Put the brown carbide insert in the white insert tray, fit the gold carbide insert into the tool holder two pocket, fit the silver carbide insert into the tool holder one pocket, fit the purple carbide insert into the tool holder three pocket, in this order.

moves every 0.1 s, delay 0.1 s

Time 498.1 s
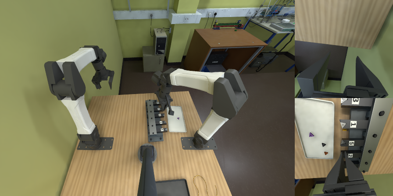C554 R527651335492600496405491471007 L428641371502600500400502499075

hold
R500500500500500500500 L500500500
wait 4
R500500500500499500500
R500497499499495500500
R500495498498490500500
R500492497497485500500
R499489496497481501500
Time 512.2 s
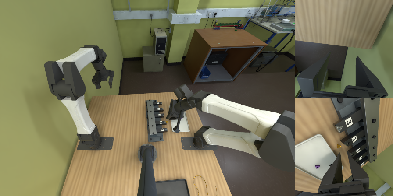C554 R534655320465592518409462514021 L428641371502600500400502499075

R504506500487517483500
R503507499488516483500
R502508500488515484500
R500508500490513486500
R498509502492511489500
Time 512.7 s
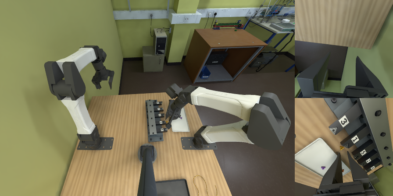C554 R534658320484598507407482533021 L428641371502600500400502499075

R494508506496508493500
R492509509499505497500
R496511505500503498500
R501514500500502498500
R502513499500501498500
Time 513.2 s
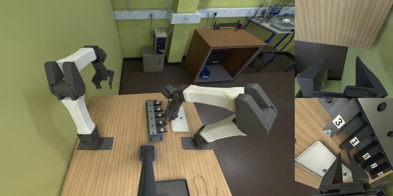C554 R533662320491600501409492540021 L428641371502600500400502499075

R503513497
hold
hold
R500506501
hold
hold
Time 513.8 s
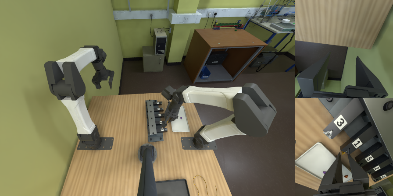C554 R534663319492600501409493540021 L428641371502600500400502499075

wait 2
R494506501500500502500
R490506501499499504500
R494508500498499502500
R499508498497499499500
R502507497
R502505497498500498500
hold
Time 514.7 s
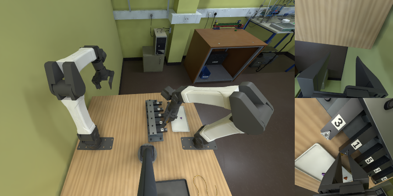C554 R533665320492600499409493540021 L428641371502600500400502499075

hold
hold
R500501500500500500489
R499500502501500501500
R499499503
hold
hold
R498500502501500501496
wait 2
R499490501
R499481500
R500474499500500500500
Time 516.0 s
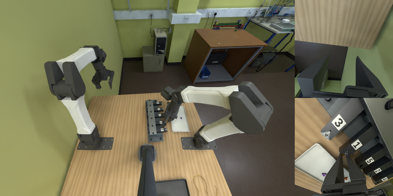C554 R533665320492600499409493540013 L428641371502600500400502499075

R500468499500499500500
R501469500499495500500
R504474498497491499500
R506478497495487498500
R506479498495483499500
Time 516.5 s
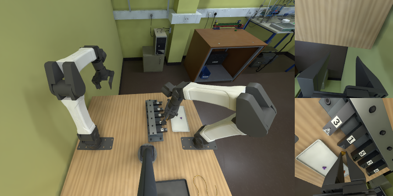C554 R532657321492600500408492539013 L428641371502600500400502499075

R502477507497479500500
R497476517498476501500
R494482523499474502500
R493490526500473502500
R495498523499473502500
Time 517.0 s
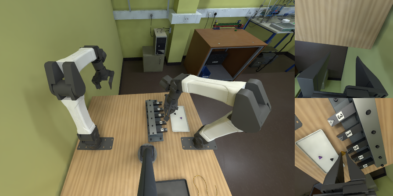C554 R531649326491600499402492519013 L428641371502600500400502499075

R496502522499473501500
R492504527501473502500
R488506532503473504500
R488509531504475504500
R489512527503478504500
